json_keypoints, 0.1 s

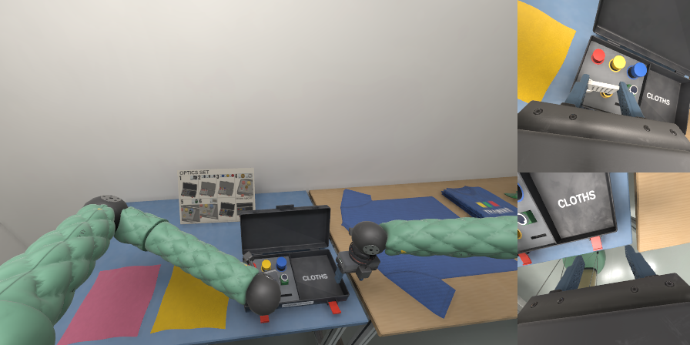R 503 -296 182, 0 0 -100, 13 -99 0, 70. L 514 10 157, 62 7 -78, 24 -96 10, 49. Base. Camera 152 -1 836, 83 2 -55, 2 -100 0
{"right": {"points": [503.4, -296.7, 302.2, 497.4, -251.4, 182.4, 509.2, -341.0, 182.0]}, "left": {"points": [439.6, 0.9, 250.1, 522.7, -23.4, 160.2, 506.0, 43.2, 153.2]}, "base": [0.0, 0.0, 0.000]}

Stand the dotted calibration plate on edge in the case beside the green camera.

{"right": {"points": [503.6, -296.6, 302.1, 497.6, -251.4, 182.2, 509.4, -341.0, 181.9]}, "left": {"points": [431.2, -49.4, 235.7, 515.8, -67.2, 147.5, 504.7, -10.1, 144.6]}}
